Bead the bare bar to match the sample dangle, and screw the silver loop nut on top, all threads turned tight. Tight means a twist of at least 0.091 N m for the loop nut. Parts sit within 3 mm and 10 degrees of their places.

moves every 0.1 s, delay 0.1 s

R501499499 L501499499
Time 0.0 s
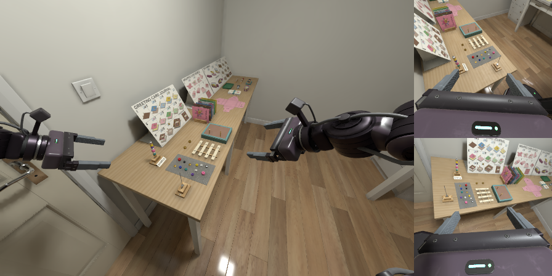C539 R542568335454561565558465574110e630556253 L419577331562562548558505419110e369554224

R501497499 L500497499
R500492499e500491500 L500492499e500493501
R500485499e500484500 L501485498e500485501
R501478498e500478500 L501478498e500482502
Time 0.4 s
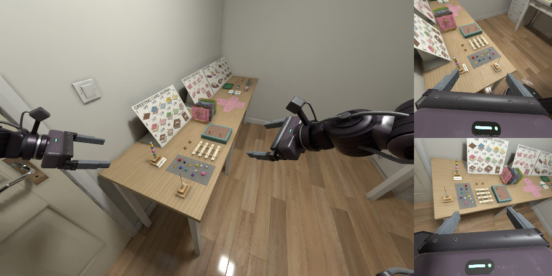C539 R542567335454561565558465574110e630557253 L419577331562562548558505419110e369555224

R501475498e500475501 L500476498e500483505
R500475499e500474501 L500474499e500482505
R500478499e500476500 L500478499e500480503
R501479499e500478500 L501479499e500479502
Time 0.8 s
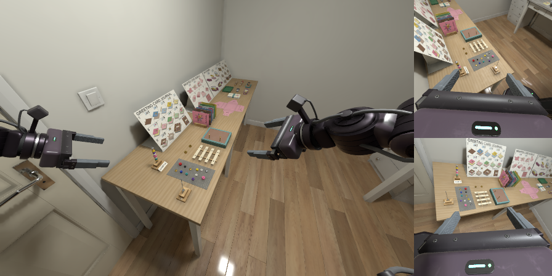C539 R542566335454561565558465574110e630556254 L419576331562562548558505419110e369555225

R501477499e500477500 L501477499e500480502
R501479498e500478500 L501478498e500482502
R500482498e500481500 L500482498e500484502
R500483499e500481500 L500484499e500484502
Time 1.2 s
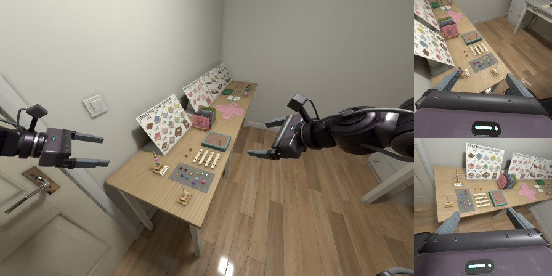C539 R542566335454561565558465574110e630555253 L419575331562562548558505419110e369555225

R501482499e500481500 L500482499e500484502
R501486499e500485500 L501485499e501485502
R501492499e500490499 L501492498e500486499
hold
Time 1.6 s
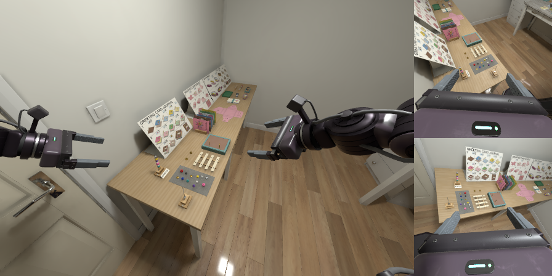C539 R542567335454561565558465574110e630556253 L420576331562562548558505419110e369555225

hold
hold
R500498499
hold
